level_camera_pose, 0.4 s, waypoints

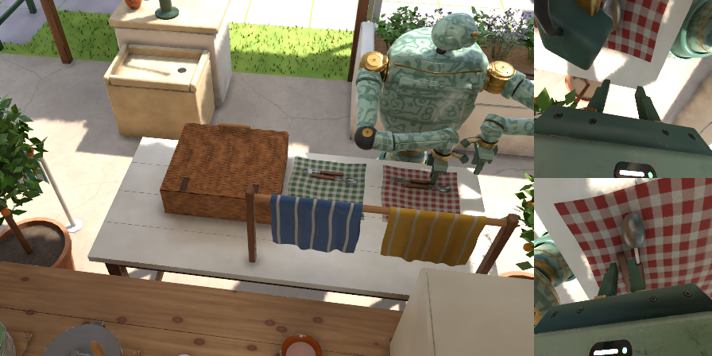R 660 1433 1339, 1 100 1, -14 1 -99, 19. L 809 1370 1337, 0 100 0, 14 0 99, 45. Base. Camera 1474, 0 73 68, 100 0 0
R665858585501600501486501401019 L702842584500600500514500599045 B500500500

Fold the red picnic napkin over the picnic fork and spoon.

R664857585501600501486501401036 L702843585500600500514500599037
